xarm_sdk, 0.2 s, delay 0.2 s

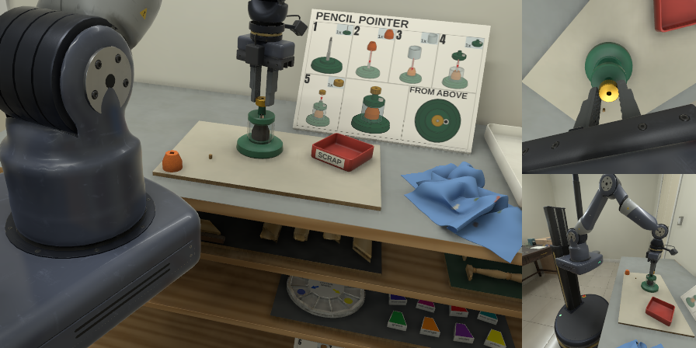R 574 92 127, -1 0 -100, -5 -100 0, 26. Base. Camera -215 -417 451, 74 47 -47, 56 -83 5
arm.set_servo_cartesian([573.5, 92.2, 127.0, 179.8, 0.3, -2.9])
arm.set_gripper_position(204)
base.move(0.0, 0.0, 0.0)

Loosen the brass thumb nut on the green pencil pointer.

arm.set_servo_cartesian([573.4, 92.8, 126.2, 179.8, 0.4, -2.9])
arm.set_gripper_position(289)
base.move(0.1, -0.1, 0.0)
